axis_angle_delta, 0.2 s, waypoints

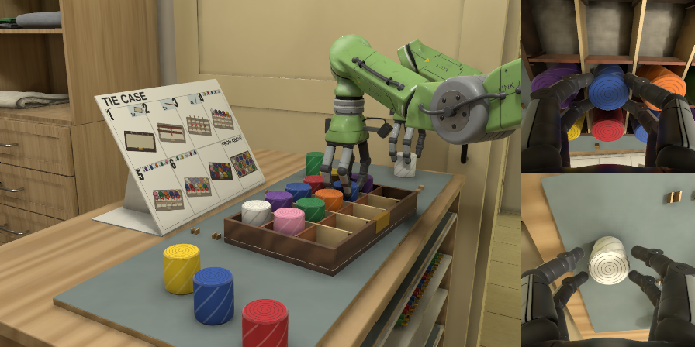R 442 -425 69, 0 0 -100, 10 99 0, 57, tips 18 -37 146, 18 36 146, -18 36 146, -18 -36 146. L 467 -52 81, 0 0 -100, 11 99 0, 34, tips 19 25 145, 18 -25 146, -18 -24 145, -18 25 146. Base. Camera 110 889 386, 49 -83 -27, -86 -51 0

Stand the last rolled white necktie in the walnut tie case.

right position: 0.1 0.0 -0.1; gripper: 4.8; thumb: 0.0 0.4 0.0; index: 0.0 -0.5 0.0; middle: 0.0 -0.5 0.0; ring: 0.0 0.5 0.0
left position: 0.0 0.0 0.0; rotation: 0.77 -0.36 -0.53 0.6; gripper: 2.0; thumb: 0.0 -0.3 -0.1; index: 0.0 0.5 -0.1; middle: 0.1 0.5 -0.1; ring: 0.1 -0.5 -0.1
base: 0.0 0.0 0.0
